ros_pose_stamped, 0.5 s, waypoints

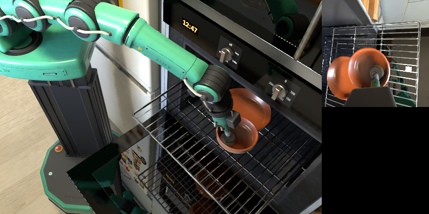R 274 666 64, -5 33 -94, 79 -57 -24, 0. Camera 720 491 800, -60 -4 -80, -8 100 0
pose: {position: {x: 0.2741, y: 0.6657, z: 0.0638}, orientation: {x: -0.883, y: -0.437, z: -0.052, w: 0.162}}
gripper: {position: 0.0000}

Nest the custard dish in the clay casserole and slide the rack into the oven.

pose: {position: {x: 0.1820, y: 0.6956, z: 0.0656}, orientation: {x: -0.785, y: -0.563, z: -0.038, w: 0.258}}
